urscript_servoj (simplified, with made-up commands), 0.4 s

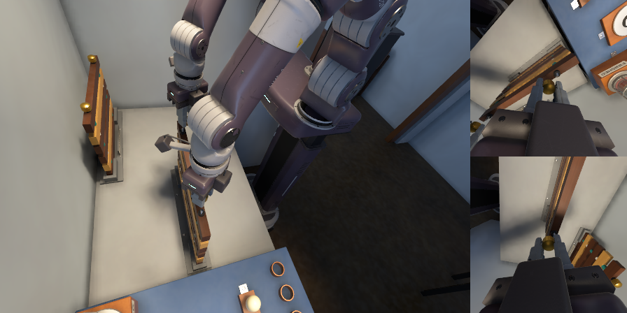R joints -38 40 3 99 0 37 -77, 400 78 1078, 1 0 -100, 90 43 1, 24. L joints 22 18 32 96 1 34 110, 411 330 1080, 1 -1 -100, 73 68 0, 24. Torso joints 857. Base. Camera 495 554 1522, -33 -55 -76, -93 31 19
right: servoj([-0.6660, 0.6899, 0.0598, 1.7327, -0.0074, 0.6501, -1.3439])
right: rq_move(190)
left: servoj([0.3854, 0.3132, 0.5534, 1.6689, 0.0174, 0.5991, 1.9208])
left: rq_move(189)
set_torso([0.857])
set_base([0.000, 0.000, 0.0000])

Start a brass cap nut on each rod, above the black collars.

right: servoj([-0.6661, 0.6807, 0.0749, 1.7270, -0.0098, 0.6454, -2.0588])
right: rq_move(252)
left: servoj([0.4433, 0.3243, 0.5540, 1.6636, 0.0013, 0.5997, 2.1566])
left: rq_move(252)
set_base([0.000, 0.000, 0.0001])
